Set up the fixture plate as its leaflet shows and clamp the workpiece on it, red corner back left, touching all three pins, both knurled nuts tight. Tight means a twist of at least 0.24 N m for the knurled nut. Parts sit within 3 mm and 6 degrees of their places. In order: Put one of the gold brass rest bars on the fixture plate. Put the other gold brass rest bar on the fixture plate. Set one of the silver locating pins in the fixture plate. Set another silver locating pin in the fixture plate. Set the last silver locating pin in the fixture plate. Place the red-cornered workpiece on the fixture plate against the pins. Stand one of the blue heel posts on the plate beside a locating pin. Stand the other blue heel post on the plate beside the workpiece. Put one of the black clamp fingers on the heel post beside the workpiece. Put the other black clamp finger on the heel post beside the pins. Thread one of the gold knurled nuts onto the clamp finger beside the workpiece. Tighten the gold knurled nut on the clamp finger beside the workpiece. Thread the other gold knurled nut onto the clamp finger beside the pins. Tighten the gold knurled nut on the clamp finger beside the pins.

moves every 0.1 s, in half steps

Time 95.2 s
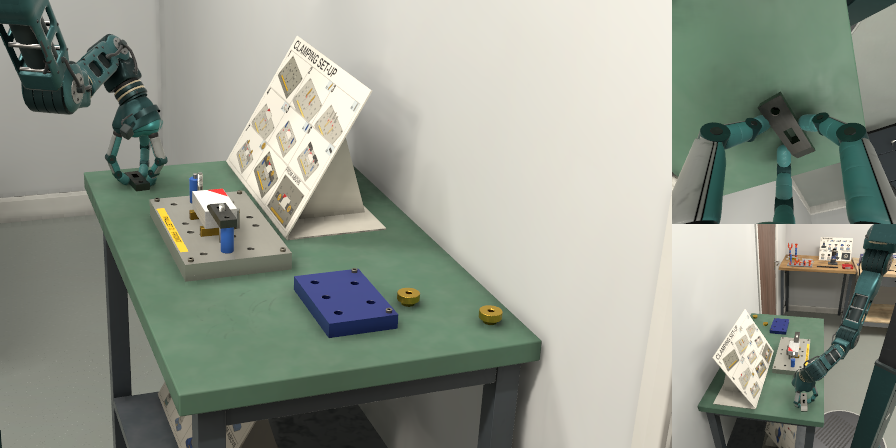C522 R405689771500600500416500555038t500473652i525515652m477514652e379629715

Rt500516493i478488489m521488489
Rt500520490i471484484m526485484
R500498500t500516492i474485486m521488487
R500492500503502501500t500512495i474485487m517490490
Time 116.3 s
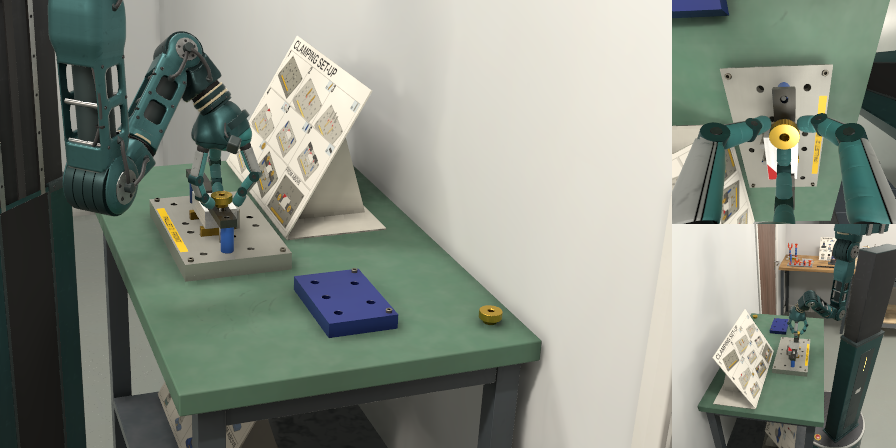C522 R454664683500600500402500521038t500472652i524514651m477513652e415642635

Ri504502501
Rt500498501m497502501
R500500500500494500500
R500500500500460500500
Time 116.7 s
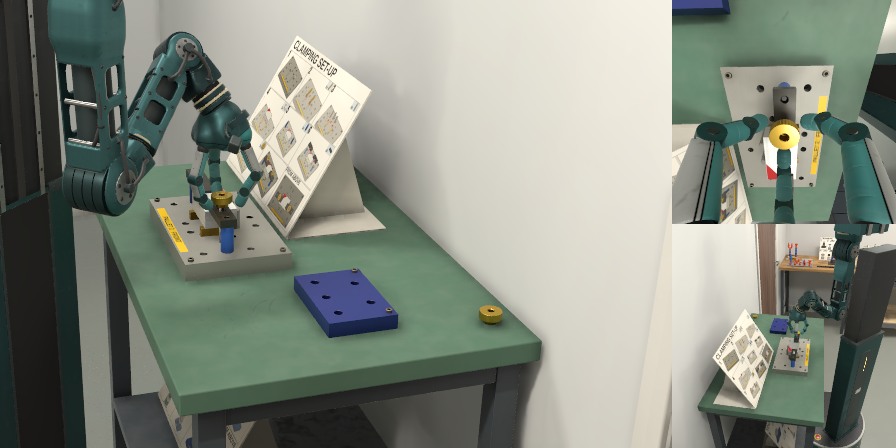C522 R454664683500600500401500515045t500469653i527516652m473516652e415642635

R499500498500426500500t500499500
R499500498500412500500
R500498500502414499500
R500494511502446499500
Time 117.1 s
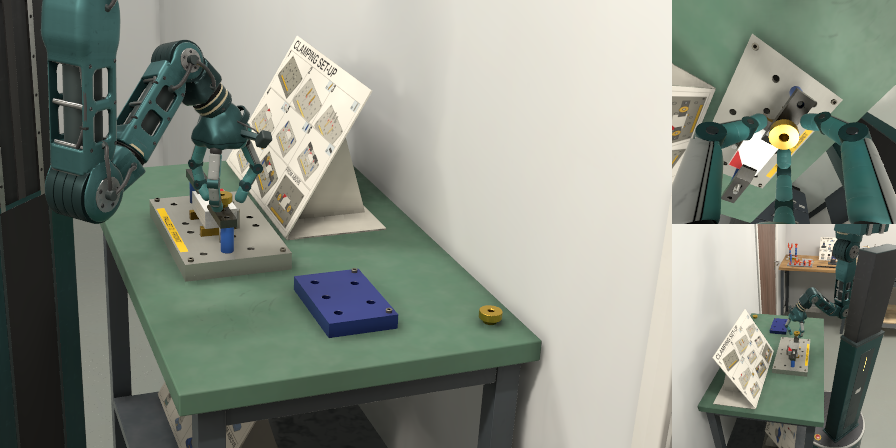C522 R454664683500600500410500456046t500469653i527516652m473516653e411641627

R498492520
R488496523500498500500
R476500519
R472500525
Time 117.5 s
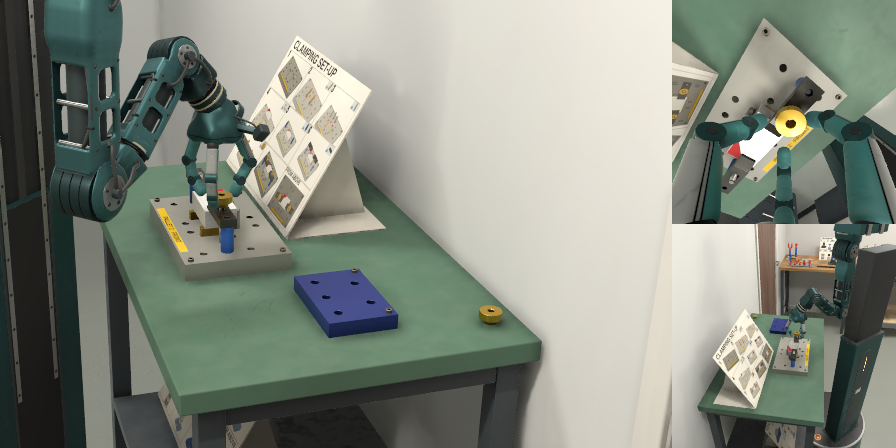C522 R451663687500600499412500453050t500468652i532518654m473516653e412641628

R477498534i494497499
R493498540i493496498
R512500543i492495498
R531500537
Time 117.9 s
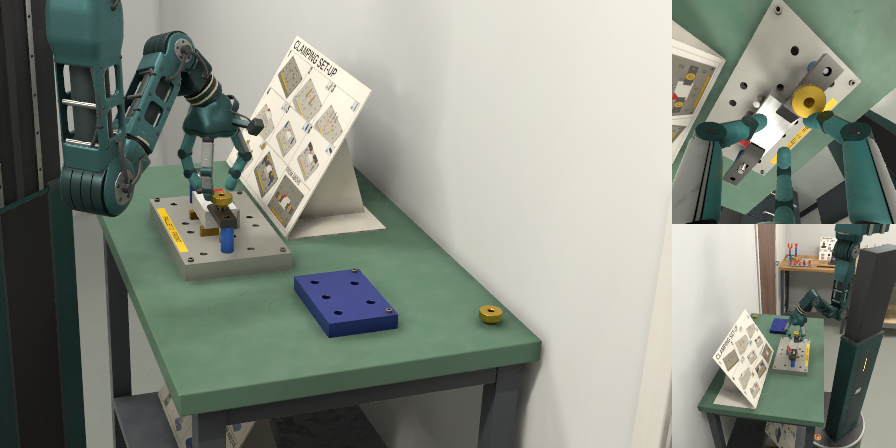C522 R449663695500600500412499453047t500468652i529517653m473516653e414642634

R545500524i493496498
R552502504
R546502485
R530502468i503502501
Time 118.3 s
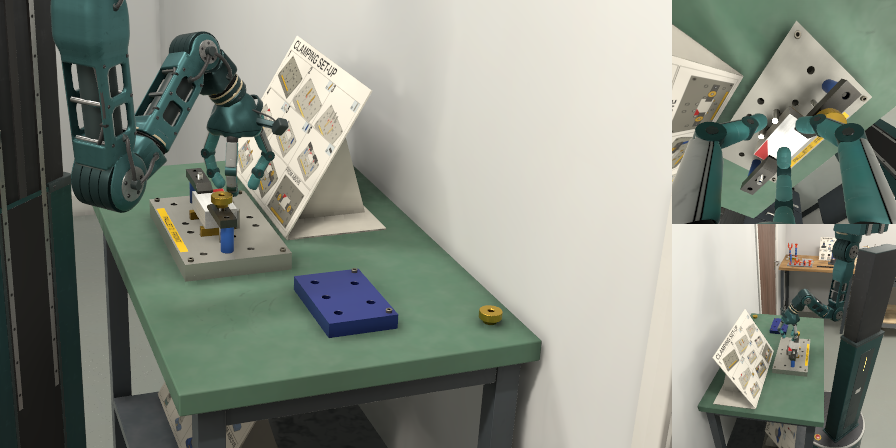C522 R460663695499600500412499453042t500468652i522513651m473516653e417641638

R510500459i504502502
R493500459i505503502
R482502462i508504502
R470502471i509505502
